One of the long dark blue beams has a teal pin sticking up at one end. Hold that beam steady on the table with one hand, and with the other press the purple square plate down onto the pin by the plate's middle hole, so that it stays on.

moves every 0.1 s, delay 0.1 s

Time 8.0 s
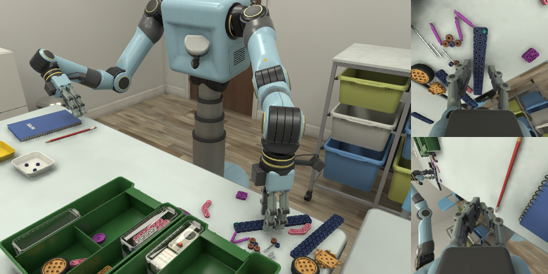C527 R396606501560564452450577540000e409603584 L534621388499600501484499599038e547569466

L500505501
L500502501
hold
hold
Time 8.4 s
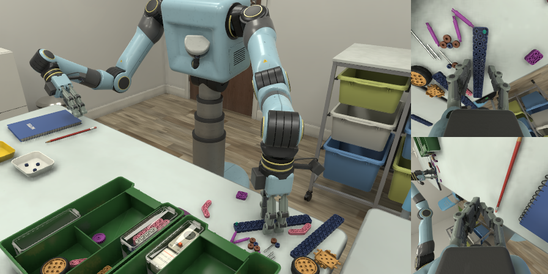C527 R396606501560564452450577540000e409603584 L534622388499600501484499599038e547570466

L500500500500500500462
hold
hold
hold
hold
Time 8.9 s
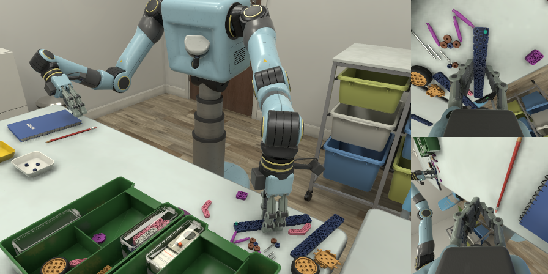C527 R396606501560564452450577540000e409603584 L534622388499600501484499599026e546570466

hold
L500498500
L500493501
L501488501
